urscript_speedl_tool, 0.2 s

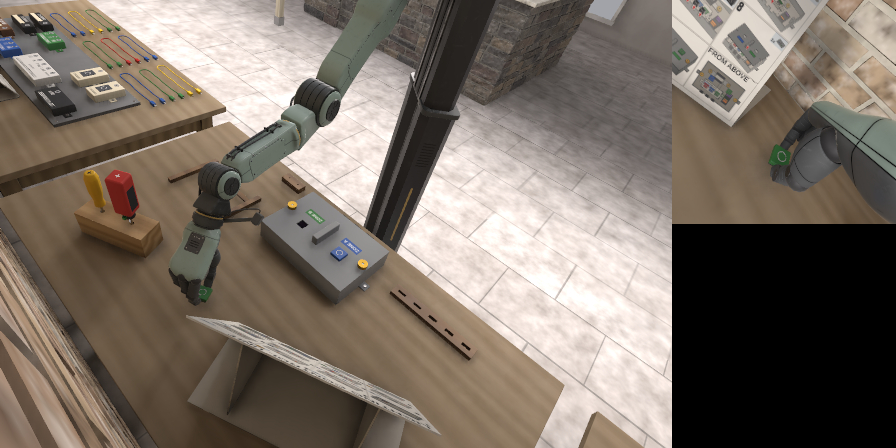R -179 788 509, -1 100 -3, -32 -3 -95, 15, tips 19 33 148, 20 81 150, 8 52 79, -14 50 71. Base. Camera 835, 12 71 70, 99 -17 0

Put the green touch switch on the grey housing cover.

speedl(in_tool([0.021, -0.042, -0.136, 0.03, -0.01, 0.07]), a=5)
rq_move(255)
set_thumb([0.000, 0.000, 0.000])
set_index([0.000, 0.000, 0.000])
set_middle([0.000, 0.003, -0.005])
set_ring([0.000, 0.002, -0.005])
set_base([0.000, 0.000, 0.00])
